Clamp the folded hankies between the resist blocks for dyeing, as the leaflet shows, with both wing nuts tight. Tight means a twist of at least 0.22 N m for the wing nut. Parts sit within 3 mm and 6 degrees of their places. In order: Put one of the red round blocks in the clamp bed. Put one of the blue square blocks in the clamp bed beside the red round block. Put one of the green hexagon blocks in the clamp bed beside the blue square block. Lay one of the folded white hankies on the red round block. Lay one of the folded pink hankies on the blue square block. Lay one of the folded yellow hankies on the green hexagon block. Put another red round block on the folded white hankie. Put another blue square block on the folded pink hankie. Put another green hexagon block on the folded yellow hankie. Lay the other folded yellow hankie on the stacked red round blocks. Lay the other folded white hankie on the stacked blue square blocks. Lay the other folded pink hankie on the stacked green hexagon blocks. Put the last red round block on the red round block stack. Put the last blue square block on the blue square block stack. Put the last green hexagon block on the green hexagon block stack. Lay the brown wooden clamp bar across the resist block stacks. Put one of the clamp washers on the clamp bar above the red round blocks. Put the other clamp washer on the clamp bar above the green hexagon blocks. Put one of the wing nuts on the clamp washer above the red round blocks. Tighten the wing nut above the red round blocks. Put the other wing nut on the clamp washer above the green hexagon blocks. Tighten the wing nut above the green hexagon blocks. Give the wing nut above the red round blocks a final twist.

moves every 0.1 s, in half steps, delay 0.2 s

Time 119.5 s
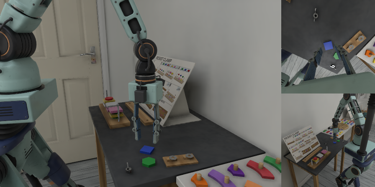C515 R504583416500600500591501459051e462435411

R500530500
R500518503500500500500
R500508500
hold
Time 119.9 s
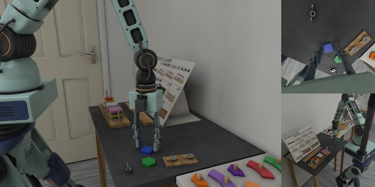C515 R504590416500600500591500458051e466440412

R500502500
R500500500500500500480
R500500500
hold
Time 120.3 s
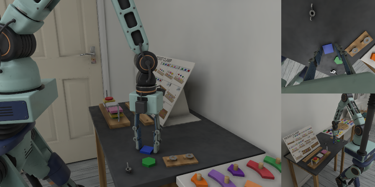C515 R504591416500600500591500459051e467441412

hold
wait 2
R500498500500500500493
R500488500500500500504
R498474504
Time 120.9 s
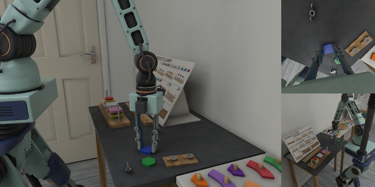C515 R504591416500600500591500459038e467441412

R490456520500494500500
R481444542500488500500
R467444567500484500500
R460452584500480500500
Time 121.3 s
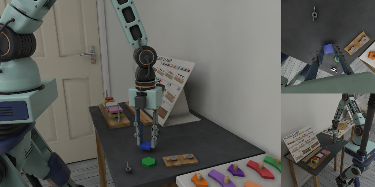C515 R503586418500600500592500460038e463437413

R456460595500480500500
R456462595501480502500e456472548
R458464594501480502500e457476542
R456464595501478502500
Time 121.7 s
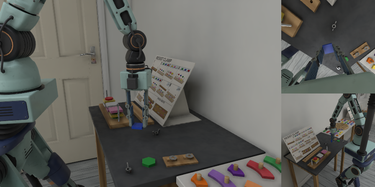C515 R495575435501600500596499473038e452428421

R454462596500478500500
R455462593501480502500
R456464595501480502500
R458464594501480502500
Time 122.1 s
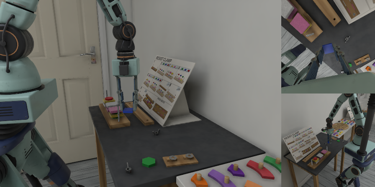C515 R485566455501600500599499489038e443423430

R456464595501480502500
R456462595501480502500
R456466595500478500500
R456474595500478500500
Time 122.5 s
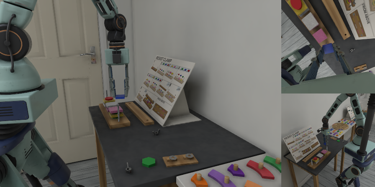C515 R475558476500600500600500504038e435421435

R460502590501480502500
R464536579503480500500
R478566554503482500500
R489578526502484499500
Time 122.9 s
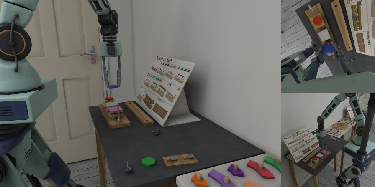C515 R465554496500600499598500520038e434422442

R498566507503488500500
R500540500502492499500
R500518497
R500504500500498500500
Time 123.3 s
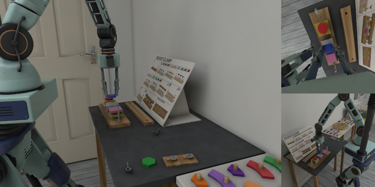C515 R462568504500600500595500531038e442429452

hold
hold
R500510500
R500520500
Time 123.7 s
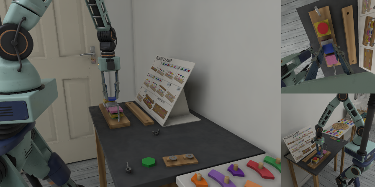C515 R462570503500600500594500533038e443430453

R500524500
R500522500500502500500
R499514498
R500508500500500500515
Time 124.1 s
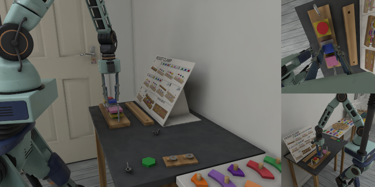C515 R462574503500600500594500533038e444432455

R500502500500500500509
hold
hold
hold
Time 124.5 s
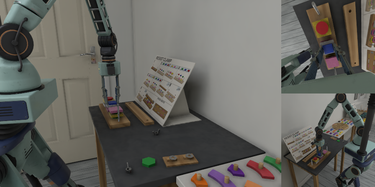C515 R462576503500600500595500533047e445433456

hold
R500498500
R500488500
R502476496500500500507
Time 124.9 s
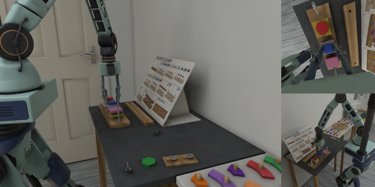C515 R462576503500600500595500533047e445433456

R511470472500502500500
R521472444500506500500
R532486419500508500500
R537502405500510500500
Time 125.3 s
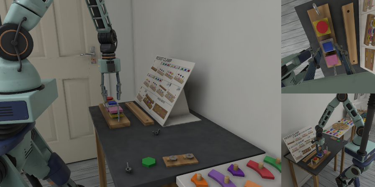C515 R463571501500600500595500532054e443430453

R539510399498510501500
R539510399498510501500
R539510399500510500500
R541510397500510500500
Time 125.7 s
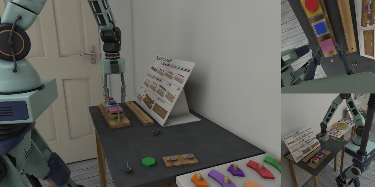C515 R471571482500600500597500525054e444427441

R540510400500510500500
R539510399498510501500
R538510397497510500500
R539510399499510498500
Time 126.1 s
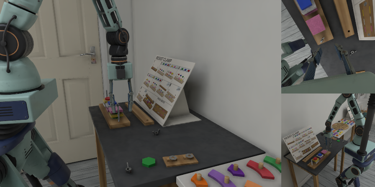C515 R480573460500600501598500518054e448426430

R539510399499510498500
R541510397497510500500
R539510399498510501500
R538510400500510500500
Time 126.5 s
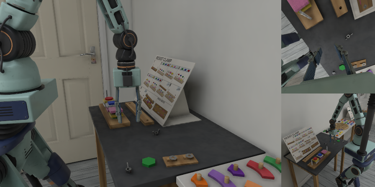C515 R488575438500600501599500510054e451427418

R539510399499510498500
R540510400497510500500
R536512408497508500500
R532516419499508498500
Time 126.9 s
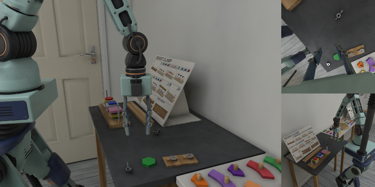C515 R497577416499600501600501503054e455431406

R519518446
R511518472499504498500
R506512491
hold
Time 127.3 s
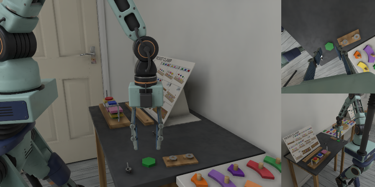C515 R504581399499600501600501498054e458436396

hold
R498498501500500500500
hold
R500502500
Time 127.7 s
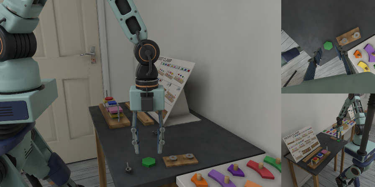C515 R505582398500600500600500497054e459437396

R500510500
R500518500500502500500
R500530500
R501536502500502500500
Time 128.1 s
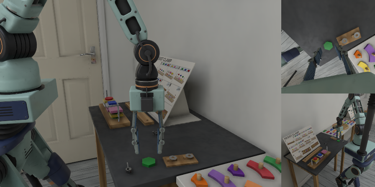C515 R504583398500600500600500497054e460437396

R501530502
R500518500
R500508500
R500504500
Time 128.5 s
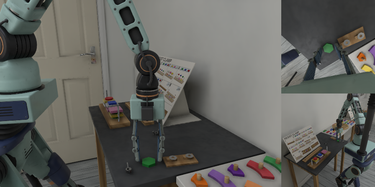C515 R505589398499600501600501495054e464441396

hold
hold
R500500500500500500480
hold
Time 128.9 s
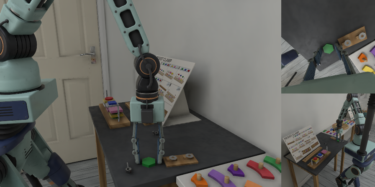C515 R504591398500600500600500495054e465442396

hold
hold
hold
hold
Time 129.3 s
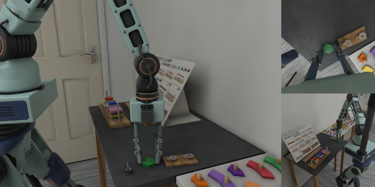C515 R504591398500600500600500495040e465442396

R500498500500500500493
R500488500500500500504
R498474504
R491456522500496500500
R482446543498494501500
R471450571498490501500
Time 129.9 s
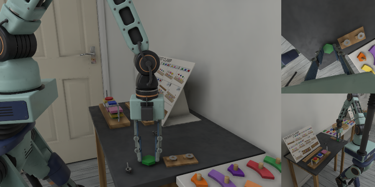C515 R504588399500600500600500495039e463440396

R464462592501488502500
R460468597501488502500
R461470601501490502500
R460472600501490502500
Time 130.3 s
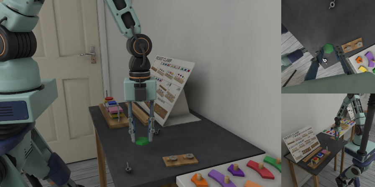C515 R499578412500600500600500502039e455431405

R460472600501488502500
R460470600503488500500
R461470601503488500500
R460472600501488502500
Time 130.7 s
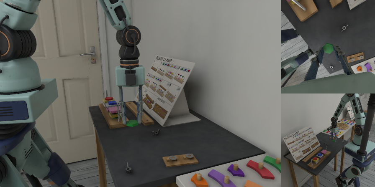C515 R490571434500600500599500510039e448425416

R460470600500488500500
R461470599500488500500
R461472599501488502500
R461480601501488502500
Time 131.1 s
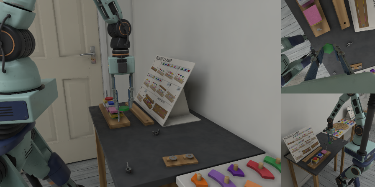C515 R480564456500600500598500519039e441422425

R460492597503490500500
R468522581503490500500
R479548556503490500500e533526551
R490552527501492502500
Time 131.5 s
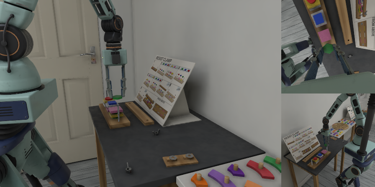C515 R471560477500600500596500528039e438422433

R496536508
R500516500502498499500
hold
hold
